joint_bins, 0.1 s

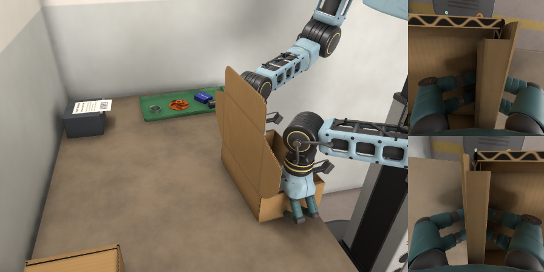R joints 5 7 -33 84 9 -85 -64, 376 -100 -1, -1 0 -100, -9 100 0, 8, tips 19 -11 109, 19 13 109, -19 12 109, -19 -11 109. L joints 12 23 -50 89 25 -81 -39, 358 120 -2, -1 0 -100, -10 99 0, 4, tips 19 15 108, 19 -5 107, -19 -6 108, -19 14 108. Torso joints 818. Base. Camera 666 579 554, -19 -81 -55, -97 23 -1

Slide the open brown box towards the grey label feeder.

128 128 128 128 128 128 128 0 128 129 127 128 127 127 128 127 127 128 129 127 128 128 128 128 128 128 128 0 128 128 128 128 128 128 128 128 128 128 128 128 128 128 128 128
